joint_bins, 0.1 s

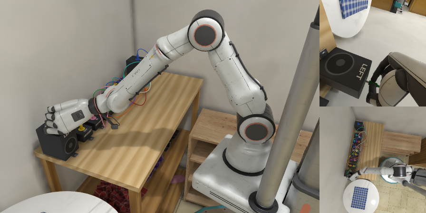R joints -24 27 111 135 41 115, 733 361 995, 93 9 -36, -10 100 0, 0, tips 23 51 155, 26 78 157, 9 64 89, -15 61 80, -32 59 72. Torso joints 503. Base. Camera -112 773 1620, 50 -67 -55, -80 -60 1

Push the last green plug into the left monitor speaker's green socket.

128 129 128 129 129 126 0 129 130 126 129 126 126 128 128 128 128 128 128 128 128 128 128 128 128 128
